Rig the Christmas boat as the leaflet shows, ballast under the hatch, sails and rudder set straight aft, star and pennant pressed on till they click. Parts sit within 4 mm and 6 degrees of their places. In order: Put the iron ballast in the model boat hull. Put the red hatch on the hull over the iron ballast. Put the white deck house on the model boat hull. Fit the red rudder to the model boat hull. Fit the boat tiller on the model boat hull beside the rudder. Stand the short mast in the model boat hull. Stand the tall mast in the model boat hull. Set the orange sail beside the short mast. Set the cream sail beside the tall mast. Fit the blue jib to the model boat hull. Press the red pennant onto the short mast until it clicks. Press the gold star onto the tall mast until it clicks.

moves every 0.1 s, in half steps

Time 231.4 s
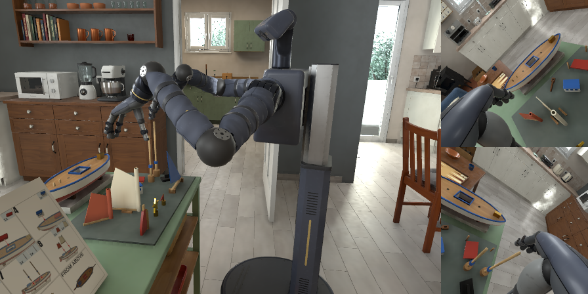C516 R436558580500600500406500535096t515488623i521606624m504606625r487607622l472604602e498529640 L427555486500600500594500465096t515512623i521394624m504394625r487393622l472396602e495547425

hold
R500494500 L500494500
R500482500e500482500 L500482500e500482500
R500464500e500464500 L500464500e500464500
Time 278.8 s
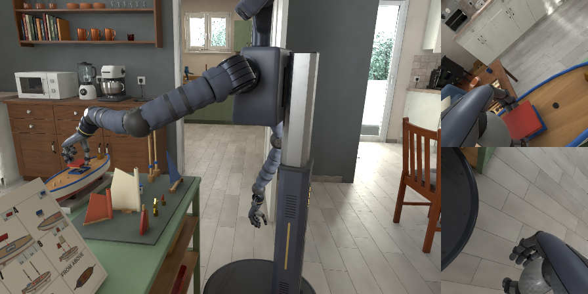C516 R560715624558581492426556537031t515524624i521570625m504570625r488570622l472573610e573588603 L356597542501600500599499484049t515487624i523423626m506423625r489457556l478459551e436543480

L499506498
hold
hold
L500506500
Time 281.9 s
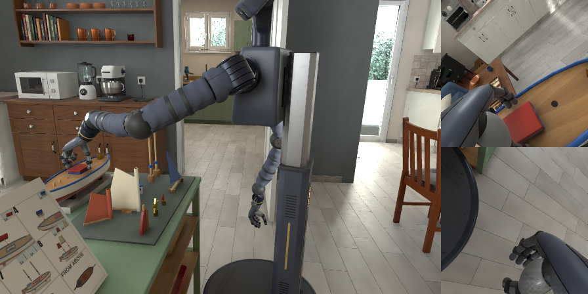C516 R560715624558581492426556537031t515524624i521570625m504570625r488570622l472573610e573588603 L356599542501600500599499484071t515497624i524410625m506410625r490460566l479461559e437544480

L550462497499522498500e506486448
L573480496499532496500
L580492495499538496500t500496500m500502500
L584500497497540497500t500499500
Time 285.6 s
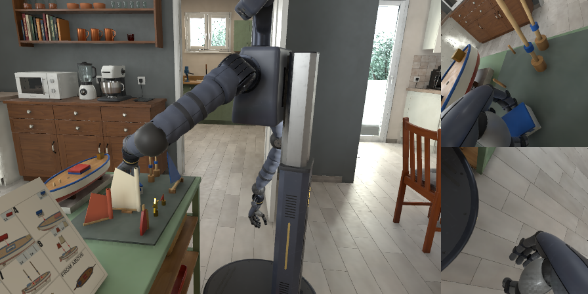C516 R560715624558581492426556537031t515524624i521570625m504570625r488570622l472573610e573587603 L411622539504600492551491414040t515483625i524428626m506428626r490460566l478461560e451549451

Lt500492499i500503499m500503499r500500499l501499499
Lt501486498i499505499m500505498r500500497l501500497
L500498500t501485497i499507498m500507497l501500497
L500486500t501484497i499509498m500509497r500500497l501500497
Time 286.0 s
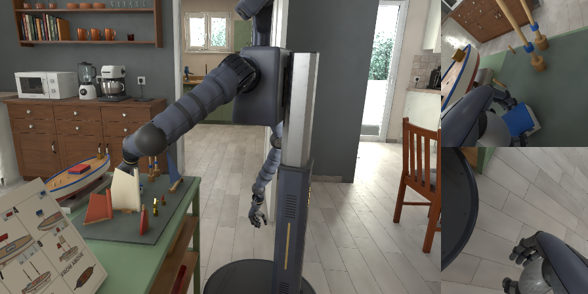C516 R560715624558581492426556537031t515524624i521570625m504570625r488570622l472573610e573587603 L411622539505600492551491414038t515481624i523428625m507428625r490460563l479461557e451549451

L500470500t501485497r500500497l501499497
L500464500
L500466500r500500497l500500498
L500480500l500500498
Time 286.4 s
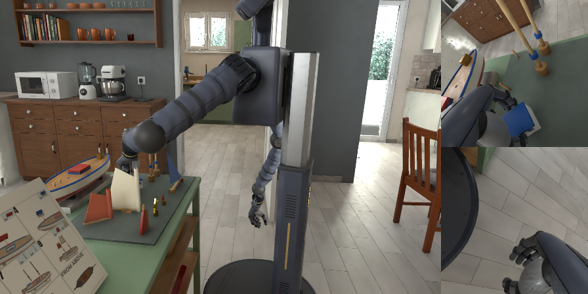C516 R560715624558581492426556537031t515524624i521570625m504570625r488570622l472573610e573587603 L411615539504600492551491414037t515481624i524428625m507428625r490460560l479460554e451547450

Lr500499497l500500498
L500500500
hold
L497496500500498500500r500499498l500499499
L486478493500494500500
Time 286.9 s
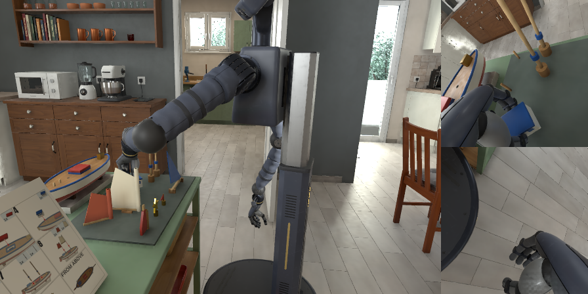C516 R560715624558581492426556537031t515524624i521570625m504570625r488570622l472573610e573587603 L411614539505600492551491415037t515481624i524428625m507428625r490459558l479460552e451546450

L473454486501488502500
L457432477501482502500
L443420470501476502500r499499499l500499499e489460483
L431424462500472500500
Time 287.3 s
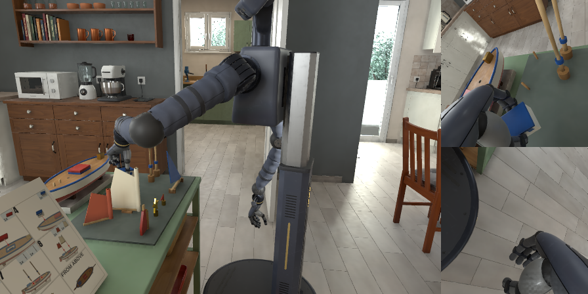C516 R560715624558581492426556537031t515524624i521570625m504570625r488570622l472573610e573587603 L402602534505600494562492422037t515481624i524428625m507428625r490458556l478459551e449540447

L421434457500468500500
L413452453501464502500
L408468450501460502500
L405482450501460502500
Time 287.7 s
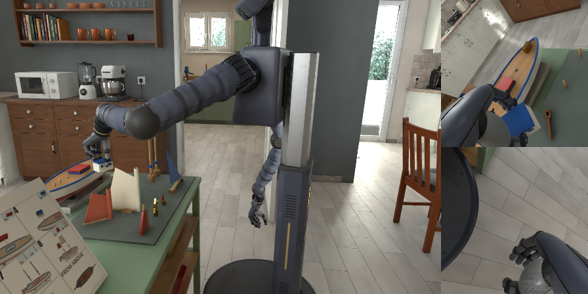C516 R560715624558581492426556537031t515524624i521570625m504570625r488570622l472573610e573588603 L384591525506600496580493440037t515481624i524428625m507428625r489457556l478458550e447536447

L406492451501462502500
L406498451500462503500
L408500450500460503500
L409500451500462503500
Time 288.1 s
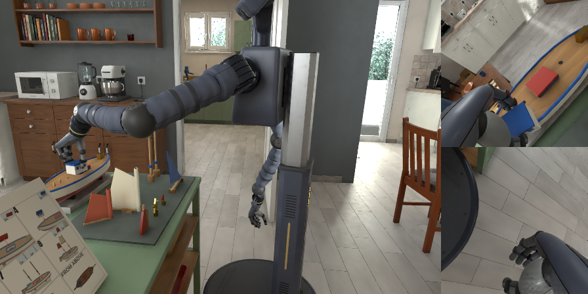C516 R560715624558581492426556537031t515524624i521570625m504570625r488570622l472573610e573588603 L364590514506600499594494466037t515481624i524428625m507428625r489457556l478458550e444536452

L417504455500466503500
L443514470500476503500
L469524485500486503500
L488518495
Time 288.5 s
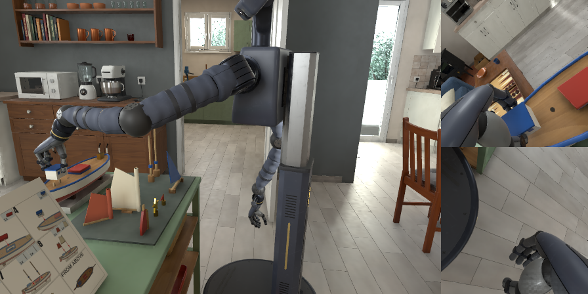C516 R560715624558581492426556537031t515524624i521570625m504570625r488570622l472573610e573588603 L351592507505600500599495484037t515481624i524428625m507428625r489457556l478458550e440537460

hold
hold
hold
L501508502
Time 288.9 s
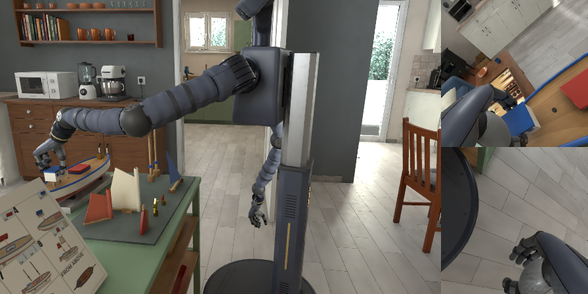C516 R560715624558581492426556537031t515524624i521570625m504570625r488570622l472573610e573588603 L350593507505600500599495484037t515481624i524428625m507428625r489457556l478458550e440538460

L501514502
L501518502
L500516500e501500502
L502518499e500500503
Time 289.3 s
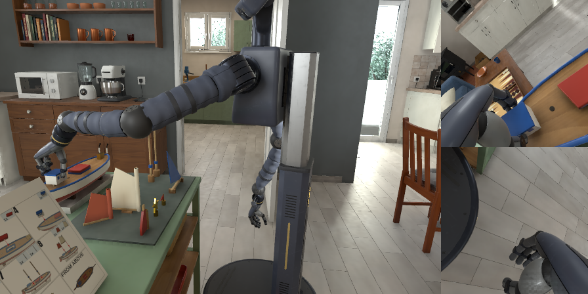C516 R560715624558581492426556537031t515524624i521570625m504570625r488570622l472573610e573587603 L351597507505600500599495484037t515481624i524428625m507428625r489457556l478458550e440539461

L502518499e500502503
L500514500
L500504500
hold
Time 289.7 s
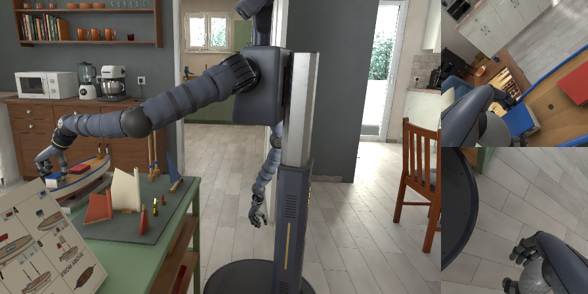C516 R560715624558581492426556537031t515524624i521570625m504570625r488570622l472573610e572587603 L351599507505600500599495484037t515481624i524428625m507429625r489457556l478458550e440539461

hold
Lt501489498i500506499m499506498
Lt500496500i500502500m500502500
Lt500501500i500499500m500499500
Lt500502500i500498500m500498500
Lt500503500i500497500m500497500
Lt500504500i500496500m500496500
Lt500509500i500489500m500489500r500500503l500501503
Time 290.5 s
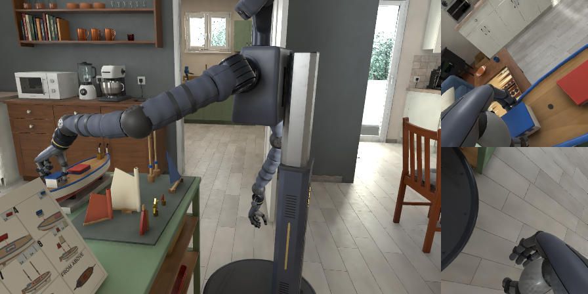C516 R560715624558581492426556537031t515524624i521570625m504570625r488570622l472573610e572587603 L351599507505600500599495484047t515486624i524424625m507424625r489457556l478458550e440539461

Lt500507500r500501504
Lr501502507l501502506
Lt500501500r500501504l501501503
Lr500499504l501502503
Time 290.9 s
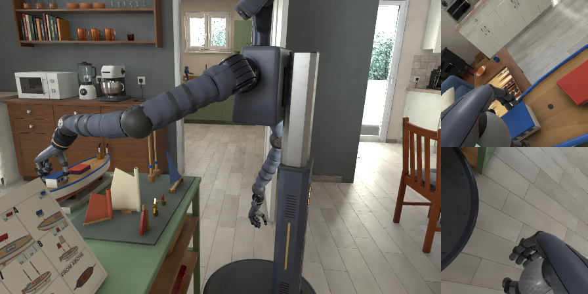C516 R560715624558581492426556537031t515524624i521570625m504570625r488570622l472573610e572587603 L351599507505600500599495484061t515491624i524415625m507415625r490459562l478460556e440539461

Lr500500502l501501503
Lr500500502
hold
Lr500501501l500500501
L500496500r500501501
L500480500
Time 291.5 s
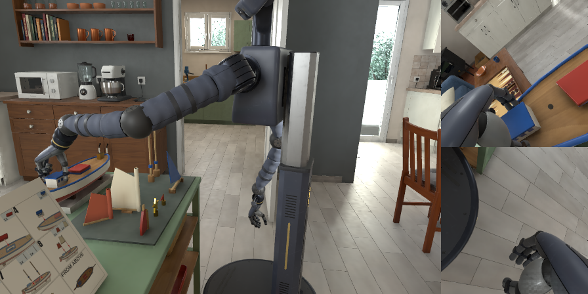C516 R560715624558581492426556537031t515524624i521570625m504570625r488570622l472573610e572587603 L351599507505600500599495484061t515491624i524415625m507415625r490460565l479462559e440539461

L503460500t500496500i500504500m500504500r500500501l500499501
L514448498t500488500i500512500m500512500
L530444498t500488500i500512500m500512500
L556450495t500489500i500512500m500512500
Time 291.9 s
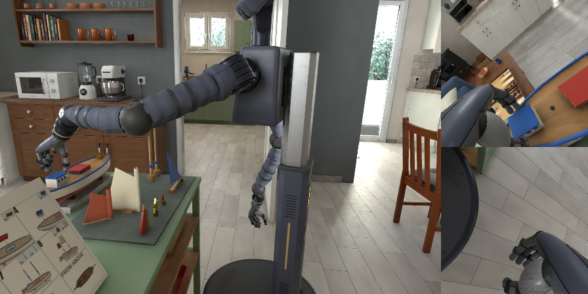C516 R560715624558581492426556537031t515524624i521570625m504570625r488570622l472573610e572587603 L354589507504600500599496484042t515482625i524425625m507425625r490460566l479461560e441536456

L579462494t500491500i500505500m500505500
L584470491t500497500i500505500m500505500
L577472492t500497500i500503500
L559480495t500498499m500503499l500500499
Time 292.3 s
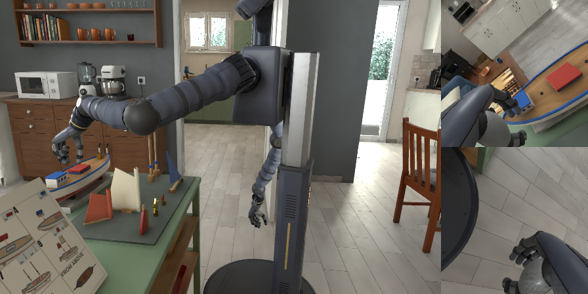C516 R560715624558581492426556537031t515524624i521570625m504570625r488570622l472573610e572587603 L370582505504600500599496484028t515475625i524432625m507432625r490460566l479461560e449532443

L540488498t500492498i499505499m500505498r500500498l500500498
L518494500t500498500i499502500m500501500r500500499l501500500
L506500500t500494499i499503499m500503500r500500499l501500499
Lt500503501i500498500m500498501r500500501l500500501
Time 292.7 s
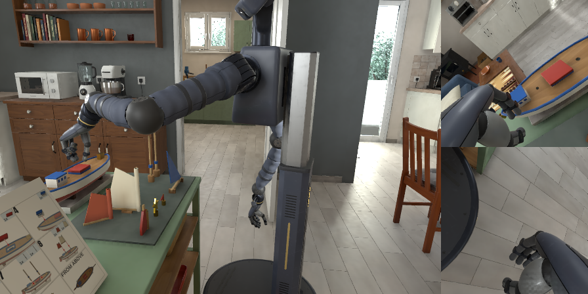C516 R560715624558581492426556537031t515524624i521570625m504570625r488570622l472573610e572587603 L375580505504600500599496484020t515470624i523436625m507435625r490460565l479461559e451531440

hold
hold
Le503514503
Le506530508
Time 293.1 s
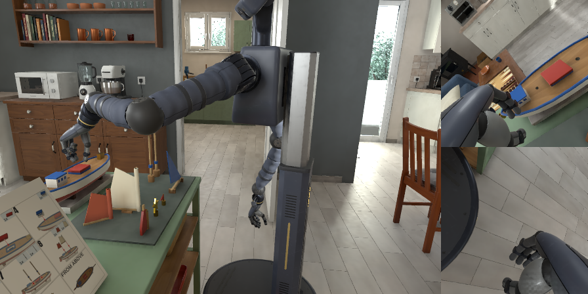C516 R560715624558581492426556537031t515524624i521570625m504570625r488570622l472573610e572587603 L375580505504600500599496484024t515473624i523434625m507434625r490460566l478461560e451532440

Le509542511
L500500500498500501500e510546515
Le511550519
L500498500e511550522
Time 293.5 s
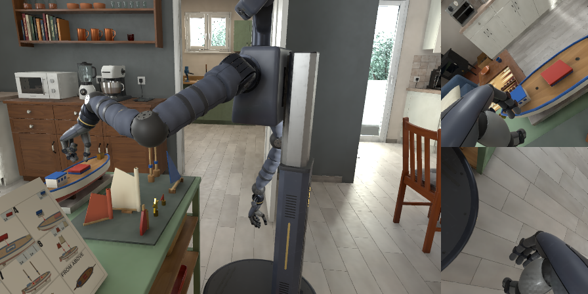C516 R560715624558581492426556537031t515524624i521570625m504570625r488570622l472573610e572587603 L375580505504600500599496484024t515473624i523434625m507434625r490460566l478461560e453541443

Le512552527
Le512554532
Le513554537
Le512554542
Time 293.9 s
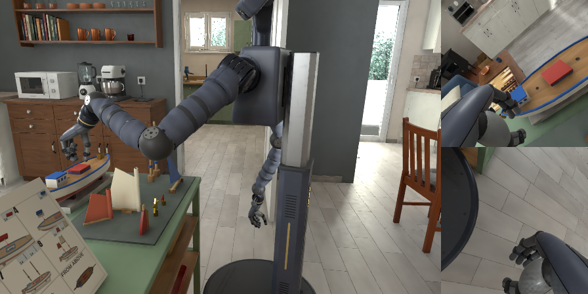C516 R560715624558581492426556537031t515524624i521570625m504570625r488570622l472573610e572587603 L375580505504600500599496484024t515473624i523434625m507434625r490460566l478461560e456553449

Le510542536
hold
hold
L502500496
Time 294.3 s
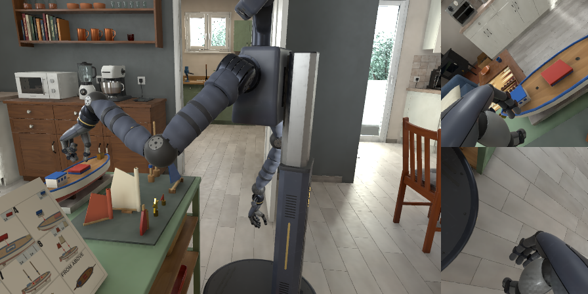C516 R560715624558581492426556537031t515524624i521570625m504570625r488570622l472573610e573587603 L375580505504600499599496484024t515473624i523434625m507434625r490460566l478461560e457558454

L515500477501500502500
L532500454
L550500432503498503500
L562500416504498505500
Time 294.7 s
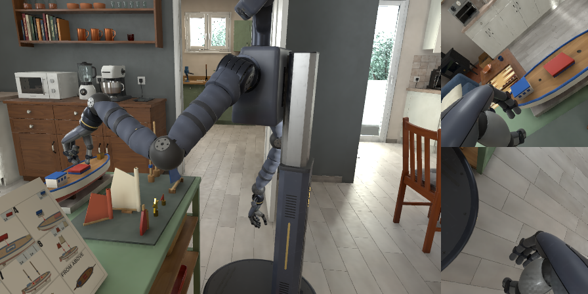C516 R560715624558581492426556537031t515524624i521570625m504570625r488570622l472573610e573587603 L381580496503600500599498485024t515473624i523434625m507434625r490460566l478461560e464557445

L574500417504500505500e593482415
L584500426501500504500e601484427
L593502439501500504500e610492444
L598506448e616506464
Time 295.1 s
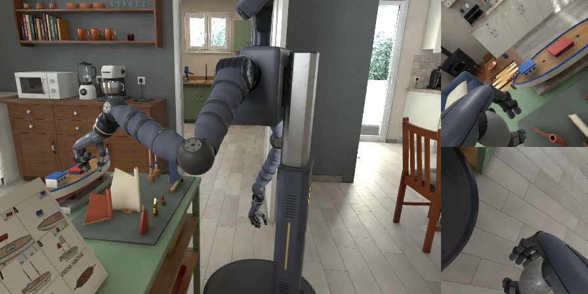C516 R560715624558581492426556537031t515524624i521570625m504570625r488570622l472573610e572587603 L399580480498600503599502485024t515473624i523434625m507434625r490460566l478461560e486554429

L600518454503500500500e623518485
L601532459503500500500
L598548464
L592560469500500500500
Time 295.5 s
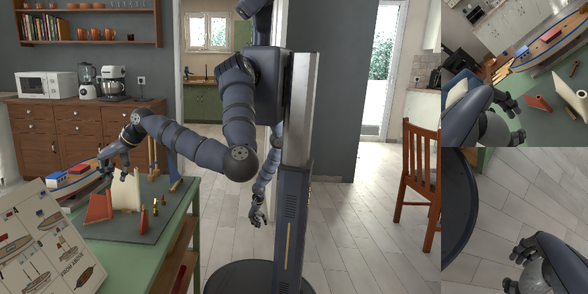C516 R560715624558581492426556537031t515524624i521570625m504570625r488570622l472573610e572587603 L420586471497600504599504485024t515473624i523434625m507434625r490460566l478461560e514558428

L585564473
L577560477501500502500
L560546484
L541532489
